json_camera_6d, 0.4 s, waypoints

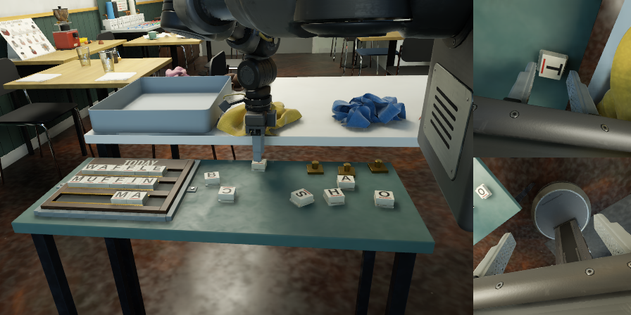R 497 -140 497, 5 91 42, 87 17 -46, 110. L 58 -13 952, 5 90 42, 20 -42 88, 44. Base. Camera 437, -5 -91 -42
{"right": {"position": [0.497, -0.140, 0.497], "rotation": [0.491, -0.386, 0.781, 0.870, 0.169, -0.463], "gripper": 0.110}, "left": {"position": [0.058, -0.013, 0.952], "rotation": [-0.979, -0.041, 0.197, 0.196, -0.424, 0.884], "gripper": 0.044}, "base": [0.000, 0.000, 0.000]}

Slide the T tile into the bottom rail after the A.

{"right": {"position": [0.497, -0.140, 0.498], "rotation": [0.491, -0.386, 0.781, 0.870, 0.169, -0.463], "gripper": 0.110}, "left": {"position": [0.059, 0.006, 0.961], "rotation": [-0.979, -0.042, 0.197, 0.196, -0.424, 0.884], "gripper": 0.044}, "base": [0.000, 0.000, 0.000]}
